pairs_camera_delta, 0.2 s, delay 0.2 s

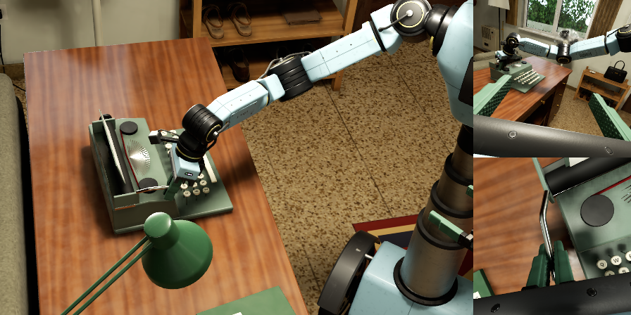R -159 84 1758, -40 76 51, -18 -61 77, 8. L 426 93 1455, -65 -50 57, 76 -39 52, 110. Camera 1431, 6 -72 -69

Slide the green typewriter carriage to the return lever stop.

R: position x=+4 y=+7 z=-7 rotation rx=-0.1 ry=+0.0 rz=+0.1 grip=-7 | L: position x=+0 y=+0 z=+0
